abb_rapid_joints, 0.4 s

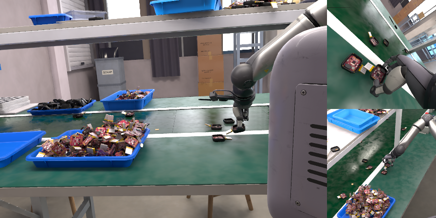R joints 159 52 -4 117 69 54 -73, 451 -380 35, 0 1 -100, 58 -81 -1, 26, tips 13 13 91, 13 66 91, 5 38 53, -8 36 47. Torso joints 610. Camera -17 303 291, 76 -61 -22, -64 -77 -7
MoveAbsJ [159.4,51.9,-3.7,116.6,69.0,53.9,-73.0], vmax, fine, tool0;
g_MoveTo 26.4;
Set_thumb [13.0,12.8,91.0];
Set_index [13.3,65.9,90.6];
Set_middle [5.4,37.6,52.8];
Set_ring [-8.4,35.9,46.8];
Set_torso [609.5];

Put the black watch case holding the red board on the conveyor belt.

MoveAbsJ [160.5,59.1,-10.7,96.6,75.7,40.3,-101.3], vmax, fine, tool0;
g_MoveTo 11.5;
Set_thumb [13.5,19.8,89.6];
Set_index [14.1,59.8,89.3];
Set_middle [5.5,37.7,52.8];
Set_ring [-8.3,35.5,47.1];
